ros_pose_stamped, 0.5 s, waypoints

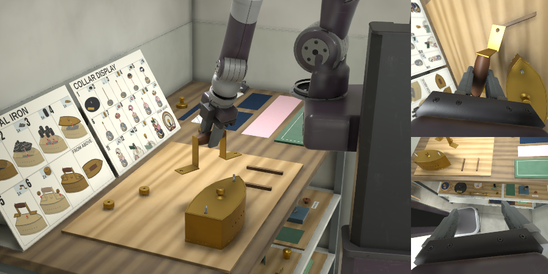R 352 -82 263, -1 68 -73, 100 1 -1, 94. L 174 455 179, 26 27 -93, -63 -68 -37, 30. Base. Camera -1384 240 818, 92 13 -37, 14 -99 1
right_pose: {position: {x: 0.3520, y: -0.0817, z: 0.2629}, orientation: {x: -0.657, y: -0.659, z: -0.255, w: 0.263}}
right_gripper: {position: 0.0940}
left_pose: {position: {x: 0.1742, y: 0.4548, z: 0.1795}, orientation: {x: -0.913, y: 0.360, z: -0.073, w: 0.175}}
left_gripper: {position: 0.0299}
base: {forward: 0.0000, left: 0.0000, turn_left: 0.000}

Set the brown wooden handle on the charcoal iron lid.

right_pose: {position: {x: 0.3520, y: -0.0817, z: 0.2628}, orientation: {x: -0.657, y: -0.659, z: -0.256, w: 0.262}}
left_pose: {position: {x: 0.0645, y: 0.4184, z: 0.1963}, orientation: {x: -0.970, y: 0.150, z: -0.029, w: 0.186}}
left_gripper: {position: 0.0203}
